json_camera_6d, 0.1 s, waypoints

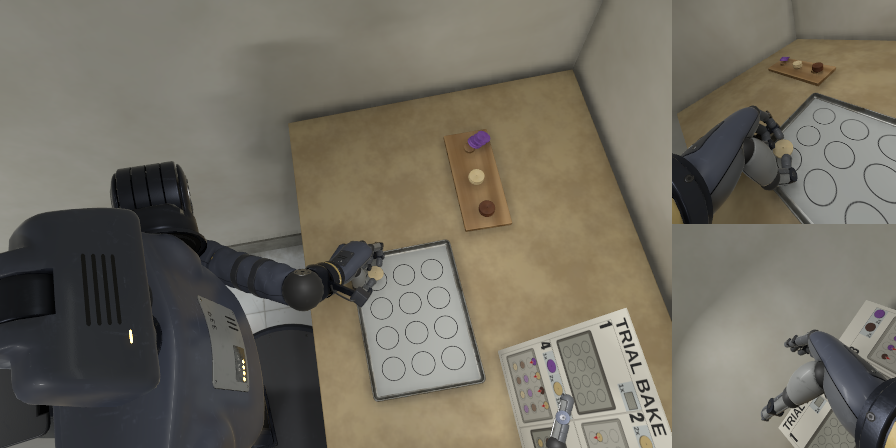R 331 256 636, 60 -80 6, 74 52 -43, 96, tips 15 -12 123, 21 106 124, 4 106 125, -13 107 122, -28 104 102. L 87 103 1095, 50 41 77, -35 90 -25, 15, tips 17 -25 106, 17 -65 108, 6 -44 70, -10 -41 62, -22 -40 56. Camera 1091, -12 -38 -92
{"right": {"position": [0.331, 0.256, 0.636], "rotation": [-0.315, -0.303, -0.900, 0.737, 0.519, -0.433], "gripper": 0.096, "thumb": [0.015, -0.012, 0.123], "index": [0.021, 0.106, 0.124], "middle": [0.004, 0.106, 0.125], "ring": [-0.013, 0.107, 0.122], "little": [-0.028, 0.104, 0.102]}, "left": {"position": [0.087, 0.103, 1.095], "rotation": [0.796, 0.141, -0.589, -0.347, 0.903, -0.254], "gripper": 0.015, "thumb": [0.017, -0.025, 0.106], "index": [0.017, -0.065, 0.108], "middle": [0.006, -0.044, 0.070], "ring": [-0.010, -0.041, 0.062], "little": [-0.022, -0.040, 0.056]}}

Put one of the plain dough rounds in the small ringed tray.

{"right": {"position": [0.331, 0.256, 0.636], "rotation": [-0.315, -0.303, -0.900, 0.737, 0.519, -0.433], "gripper": 0.096, "thumb": [0.015, -0.012, 0.123], "index": [0.021, 0.106, 0.124], "middle": [0.004, 0.106, 0.125], "ring": [-0.013, 0.107, 0.122], "little": [-0.028, 0.104, 0.102]}, "left": {"position": [0.087, 0.107, 1.100], "rotation": [0.796, 0.141, -0.589, -0.347, 0.903, -0.254], "gripper": 0.013, "thumb": [0.017, -0.025, 0.106], "index": [0.017, -0.063, 0.107], "middle": [0.006, -0.044, 0.070], "ring": [-0.010, -0.040, 0.062], "little": [-0.021, -0.040, 0.056]}}
